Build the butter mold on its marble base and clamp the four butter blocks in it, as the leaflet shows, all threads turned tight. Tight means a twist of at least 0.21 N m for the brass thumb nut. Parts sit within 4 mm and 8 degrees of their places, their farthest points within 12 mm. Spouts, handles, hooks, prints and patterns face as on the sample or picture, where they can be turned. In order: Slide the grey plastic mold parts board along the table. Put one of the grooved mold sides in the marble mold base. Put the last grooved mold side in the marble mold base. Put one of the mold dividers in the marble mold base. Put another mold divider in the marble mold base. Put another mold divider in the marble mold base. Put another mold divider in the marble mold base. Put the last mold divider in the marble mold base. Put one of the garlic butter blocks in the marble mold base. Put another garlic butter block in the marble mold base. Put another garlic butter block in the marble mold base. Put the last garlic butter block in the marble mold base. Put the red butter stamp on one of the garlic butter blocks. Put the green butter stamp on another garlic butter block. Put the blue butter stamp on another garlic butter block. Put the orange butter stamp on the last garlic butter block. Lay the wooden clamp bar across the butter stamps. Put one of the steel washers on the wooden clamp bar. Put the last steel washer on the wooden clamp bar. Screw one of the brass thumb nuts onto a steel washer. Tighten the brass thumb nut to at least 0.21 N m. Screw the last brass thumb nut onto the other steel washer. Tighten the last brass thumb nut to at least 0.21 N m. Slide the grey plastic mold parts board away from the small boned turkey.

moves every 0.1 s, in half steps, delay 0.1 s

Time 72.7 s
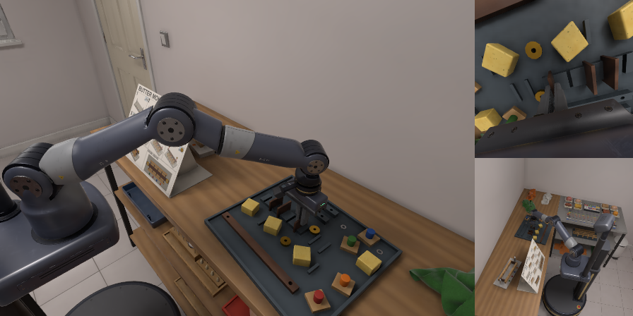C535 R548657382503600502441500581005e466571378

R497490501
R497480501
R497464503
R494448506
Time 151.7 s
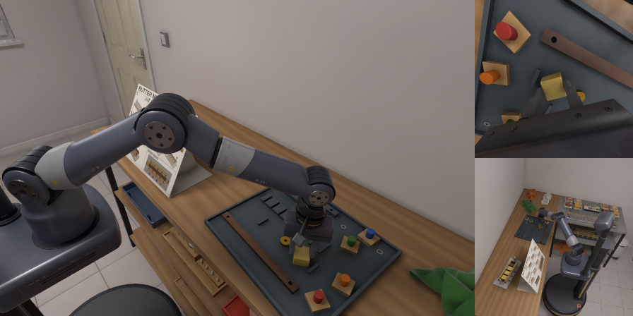C535 R543658356500600500402500520041e466565363

R475448542500498500500
R462442569500496500500
R450442591500492500500
R444448603500486500500
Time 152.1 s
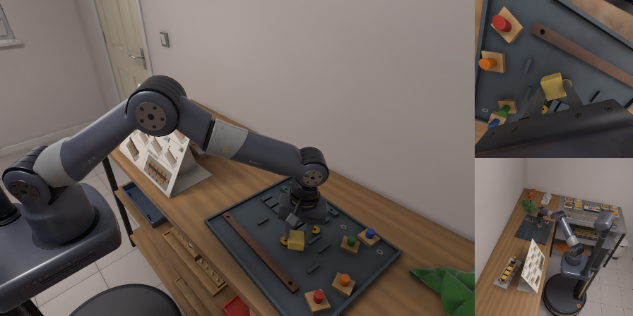C535 R538648364500600500402500519040e461556367

R441454607500484500500
R440460609500484500500
R440464609500484500500
R439464610502482501500
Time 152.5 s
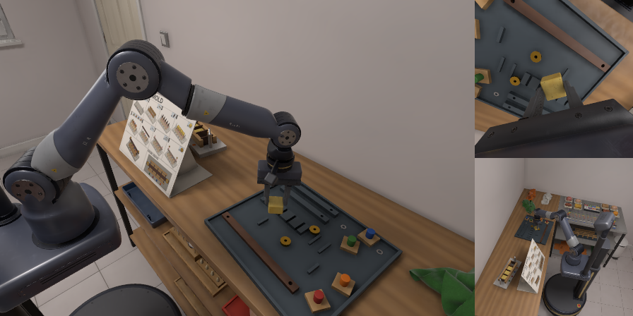C535 R524638391500600499400501506040e448540381

R439466610502482501500
R439468610500482500500
R440470609499482502500
R439470610501484503500
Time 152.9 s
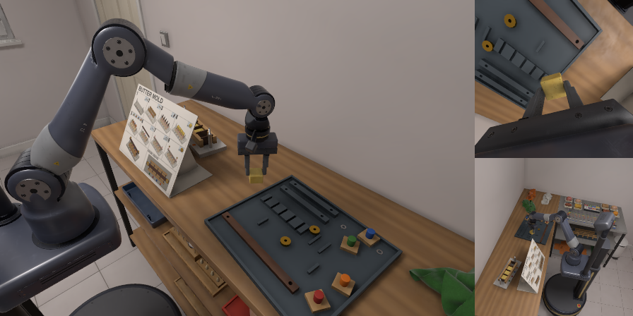C535 R513631412501600499400501494040e441535389

R439470612502484501500
R440472609502482501500
R440474609500482500500
R439474610500482500500
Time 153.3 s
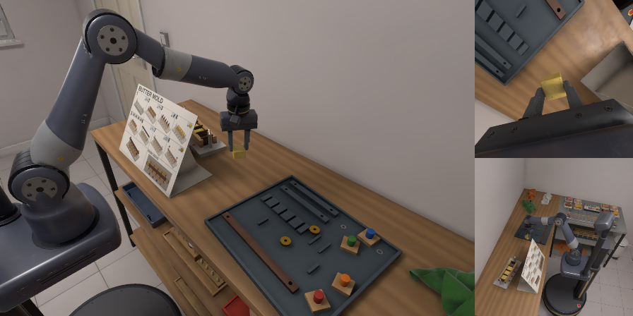C535 R498625439500600499402500479040e431532401

R439476610502482501500
R439482610502482501500
R439488610500484500500
R439494610500484500500
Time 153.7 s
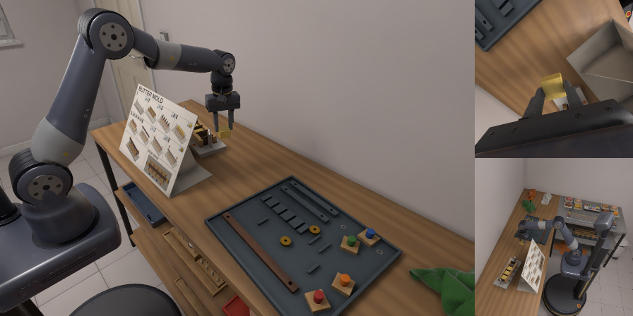C535 R487621461500600499405500468040e427533409

R437502612502482501500
R439514612502482501500
R443534605502484501500
R446554596502486501500
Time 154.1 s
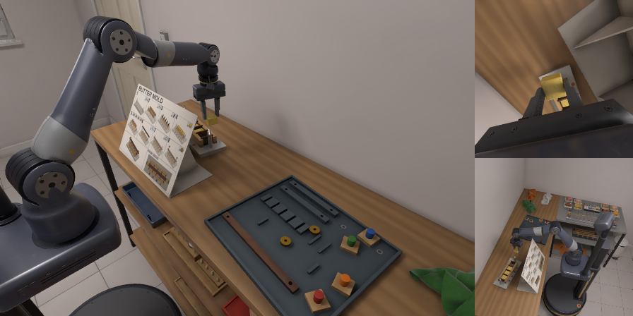C535 R472622489500600499411500454040e423543426

R462570569500492500500
R475580544500494500500
R490568518
R497546503
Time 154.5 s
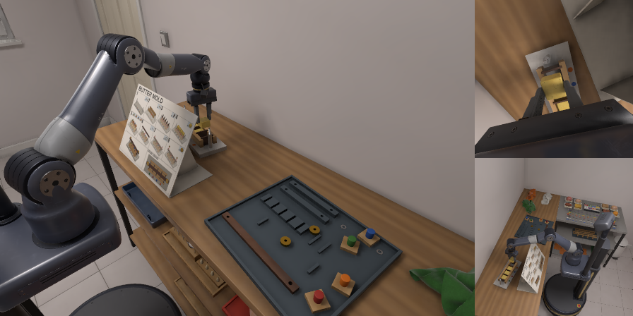C535 R464636503500600499414500449040e423551434

R501520498
hold
hold
R499498496
hold
